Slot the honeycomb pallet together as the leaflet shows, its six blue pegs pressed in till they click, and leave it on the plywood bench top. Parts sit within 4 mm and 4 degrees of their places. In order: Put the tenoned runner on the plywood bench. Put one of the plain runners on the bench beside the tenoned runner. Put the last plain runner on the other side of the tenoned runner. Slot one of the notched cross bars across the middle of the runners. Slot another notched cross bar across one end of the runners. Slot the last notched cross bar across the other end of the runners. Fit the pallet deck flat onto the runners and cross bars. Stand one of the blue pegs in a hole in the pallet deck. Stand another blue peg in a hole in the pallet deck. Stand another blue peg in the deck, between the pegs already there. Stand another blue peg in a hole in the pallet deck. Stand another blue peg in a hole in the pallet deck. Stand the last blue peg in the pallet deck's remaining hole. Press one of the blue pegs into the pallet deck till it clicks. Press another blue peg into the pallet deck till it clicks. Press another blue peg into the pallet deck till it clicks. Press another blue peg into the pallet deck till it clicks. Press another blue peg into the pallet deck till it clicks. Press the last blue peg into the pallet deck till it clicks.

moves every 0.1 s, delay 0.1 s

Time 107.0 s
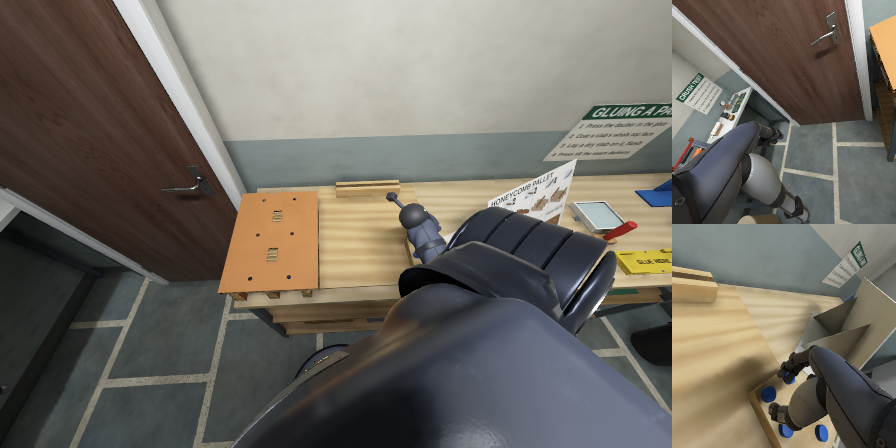C555 R572669357500600500584500554037t515520624i524572625m506573626r490540566l479539559e574625265 L367616235500600500561500421096t515512623i521394624m504394625r487393622l472396602e397532145 E462555

R501515500
R501512501
R500508500
hold
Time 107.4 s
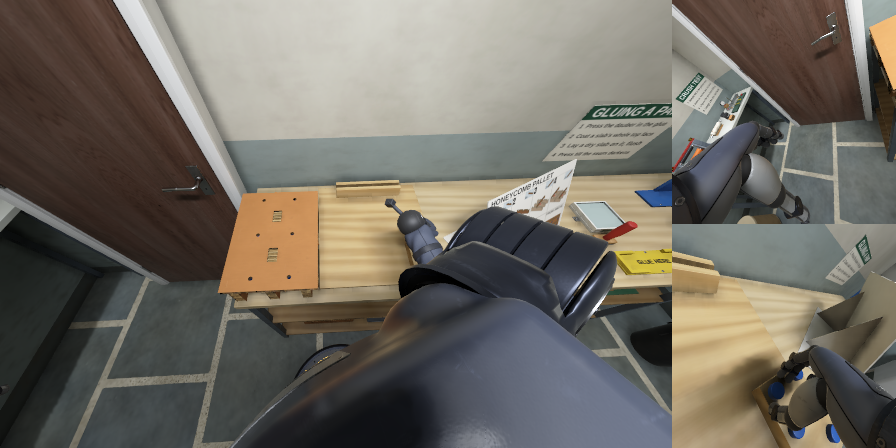C555 R572675357500600500584500554037t515520624i524572625m506573626r490540566l479539559e573625265 L367616235500600500561500421096t515512623i521394624m504394625r487393622l472396602e397532145 E462555

hold
R500500500
hold
Rt500504500i500496500m500495500
Rt500512500i500488500m500487500
